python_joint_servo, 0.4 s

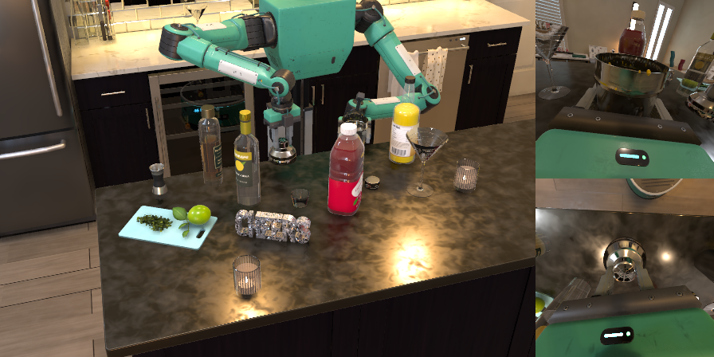R joints 113 56 -121 111 99 -75 43, 541 -316 116, -1 0 -100, -11 99 0, 38. L joints 43 21 -74 110 -34 -50 -103, 603 -85 110, 87 -50 0, -50 -87 -2, 80. Torso joints 841. Base. Camera 2135 -982 1042, -79 31 -52, 37 93 -2
right.servo_j([1.979, 0.985, -2.113, 1.929, 1.720, -1.314, 0.750])
right.gripper.move(0.038)
left.servo_j([0.752, 0.373, -1.296, 1.925, -0.601, -0.866, -1.805])
left.gripper.move(0.080)
torso.move(0.841)
base.move(0.000, 0.000, 0.000)

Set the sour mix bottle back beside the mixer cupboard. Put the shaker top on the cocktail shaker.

right.servo_j([2.039, 0.766, -2.029, 1.747, 1.882, -1.406, 0.959])
right.gripper.move(0.001)
left.servo_j([0.755, 0.372, -1.295, 1.927, -0.589, -0.870, -1.808])
left.gripper.move(0.070)
